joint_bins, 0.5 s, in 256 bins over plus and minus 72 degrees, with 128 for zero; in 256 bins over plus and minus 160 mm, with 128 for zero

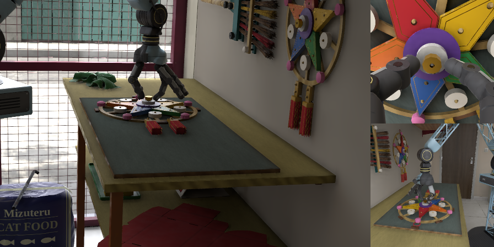R joints -6 36 -3 102 3 42 59, 730 46 73, 1 0 -100, 55 -84 0, 31, tips 0 -28 176, 30 124 158, 0 26 178, -30 124 158. Torso joints 467. Base. Camera -670 -1577 517, 68 69 -25, 72 -69 5

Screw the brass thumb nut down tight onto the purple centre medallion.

145 129 152 128 107 129 52 52 128 128 128 128 128 128 128 128 128 128 128 128 128 128 128 128
